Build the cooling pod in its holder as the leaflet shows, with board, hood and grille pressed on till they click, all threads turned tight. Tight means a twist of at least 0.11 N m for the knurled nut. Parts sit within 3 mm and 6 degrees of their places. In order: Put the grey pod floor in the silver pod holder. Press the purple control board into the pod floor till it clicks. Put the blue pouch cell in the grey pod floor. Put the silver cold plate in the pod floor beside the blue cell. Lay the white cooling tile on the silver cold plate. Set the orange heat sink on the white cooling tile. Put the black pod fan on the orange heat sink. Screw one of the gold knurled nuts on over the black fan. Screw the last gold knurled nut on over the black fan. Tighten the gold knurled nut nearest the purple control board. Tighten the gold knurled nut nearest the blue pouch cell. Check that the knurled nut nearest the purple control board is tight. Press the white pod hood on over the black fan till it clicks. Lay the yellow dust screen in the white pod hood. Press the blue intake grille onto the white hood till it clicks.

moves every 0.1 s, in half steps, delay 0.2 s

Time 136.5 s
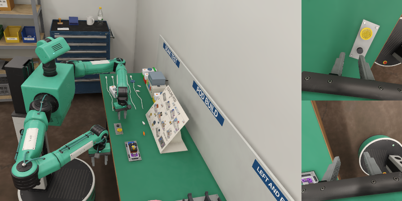C532 R456765498501600500403501475055e395710427 L476772615501600499413501451032e457713707

L469500577502406501500
L469500577502404501500
L471500578500404500500
L471500578500406500500e426494557
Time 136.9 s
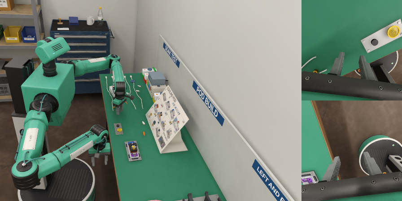C532 R456765498501600500403501475055e395710427 L470772631501600499465500406035e444714722

L469498577500404500500e423488555
L469498577500404500500
L471500578500404500500
L473506572500412500500
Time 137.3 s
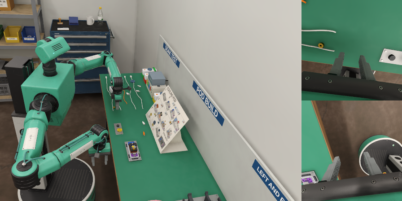C532 R456765498501600500403501475055e395710427 L464773648501600499533499406035e428713735

L474518563500420500500
L480530550502438501500
L486536532502460501500
L492530517500478500500
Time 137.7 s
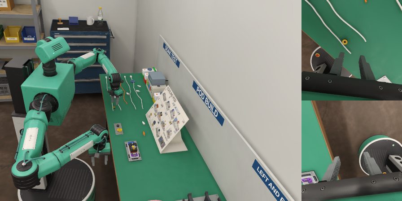C532 R456765498501600500403501475055e395710427 L458775663501600499584499446035e410712744

hold
L499502502
hold
hold
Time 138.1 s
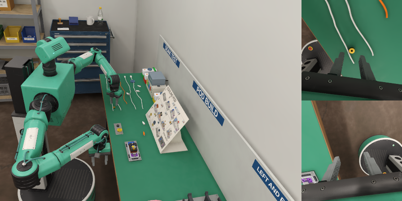C532 R456765498501600500403501475055e395710427 L457781668501600499593499463035e405713745

L497498500
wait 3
L498498499
hold
hold
L498500499
hold
L499500502500500500497
L501506506
L502514507500500500497
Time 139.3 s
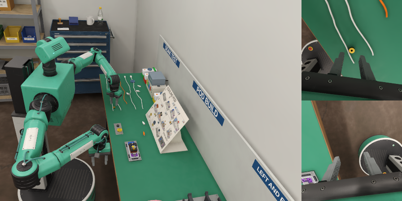C532 R456765498501600500403501475055e395710427 L457781667501600500593499463035e405713745

L501528506
L499536502500500500497
L497532500
L498520499
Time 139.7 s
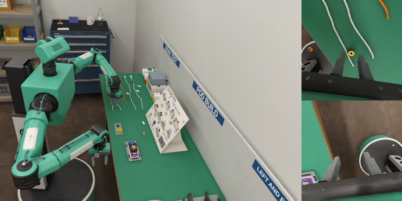C532 R456765498501600500403501475055e395710427 L457784668500600500593499463029e405714745

L498508499
hold
hold
L499498502500500500486
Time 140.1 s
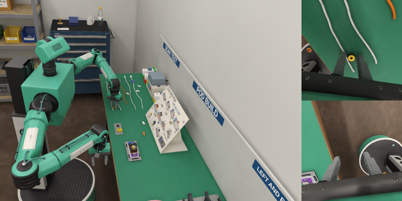C532 R456765498501600500403501475055e395710427 L457789668500600500593500463026e406716745

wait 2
L498500499
hold
L498500499500500500496
hold
